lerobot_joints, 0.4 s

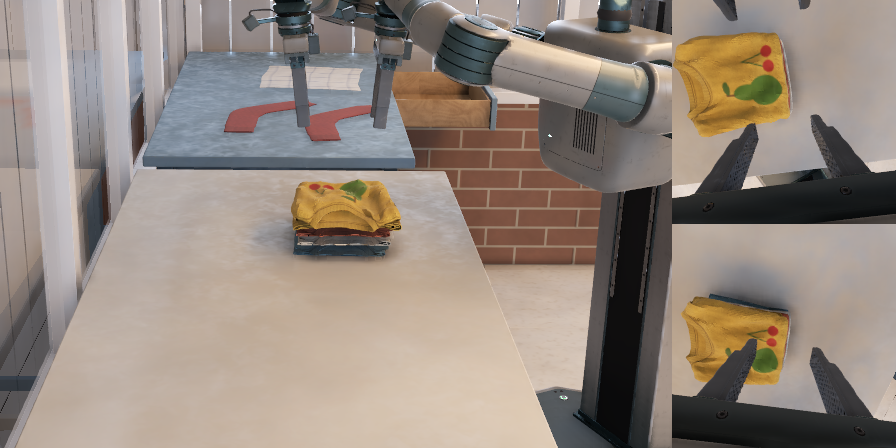R joints 107 44 -88 94 -71 103 -102, 593 -260 222, -9 5 -99, -42 -91 0, 70. L joints 105 -8 -78 92 99 -97 78, 458 -196 221, 10 -4 -99, -42 -91 0, 70. Torso joints 590. Base. Camera 1506 1688 792, -42 -84 -35, -89 45 2
{"right_j1.pos": 107.0, "right_j2.pos": 43.5, "right_j3.pos": -88.4, "right_j4.pos": 94.4, "right_j5.pos": -70.5, "right_j6.pos": 103.2, "right_j7.pos": -101.6, "right_grip.pos": 55, "left_j1.pos": 105.2, "left_j2.pos": -8.3, "left_j3.pos": -78.4, "left_j4.pos": 92.1, "left_j5.pos": 99.4, "left_j6.pos": -97.5, "left_j7.pos": 77.7, "left_grip.pos": 55, "t1.pos": 590.1, "forward.pos": 0.0, "left.pos": 0.0, "turn_left.pos": 0.0}

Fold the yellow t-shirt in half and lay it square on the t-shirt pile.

{"right_j1.pos": 107.4, "right_j2.pos": 43.2, "right_j3.pos": -88.5, "right_j4.pos": 94.1, "right_j5.pos": -70.3, "right_j6.pos": 103.3, "right_j7.pos": -101.6, "right_grip.pos": 55, "left_j1.pos": 105.5, "left_j2.pos": -8.1, "left_j3.pos": -78.2, "left_j4.pos": 92.0, "left_j5.pos": 99.7, "left_j6.pos": -97.8, "left_j7.pos": 77.5, "left_grip.pos": 55, "t1.pos": 590.0, "forward.pos": 0.0, "left.pos": 0.0, "turn_left.pos": 0.0}
